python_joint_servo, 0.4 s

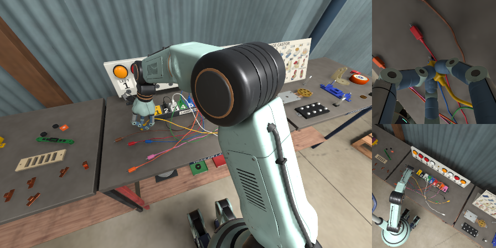R joints -20 24 82 16 62 79, 487 254 96, -6 30 -95, 38 -88 -30, 4, tips 0 -6 142, 13 2 145, -11 1 144. Torso joints 160. Base. Head -18 50. Camera 54 186 567, 61 -20 -76, -31 -95 0
arm.servo_j([-0.347, 0.413, 1.432, 0.271, 1.084, 1.386])
arm.gripper.move(0.004)
arm.move_thumb(0.000, -0.006, 0.142)
arm.move_index(0.013, 0.002, 0.145)
arm.move_middle(-0.011, 0.001, 0.144)
torso.move(0.160)
base.move(0.000, 0.000, 0.000)
head.move(-0.319, 0.867)

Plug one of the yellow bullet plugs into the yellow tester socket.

arm.servo_j([-0.479, 0.633, 1.017, -0.240, 1.293, 1.525])
arm.gripper.move(0.013)
arm.move_thumb(0.000, 0.006, 0.134)
arm.move_index(-0.017, -0.008, 0.123)
arm.move_middle(0.017, -0.008, 0.124)
head.move(-0.317, 0.866)
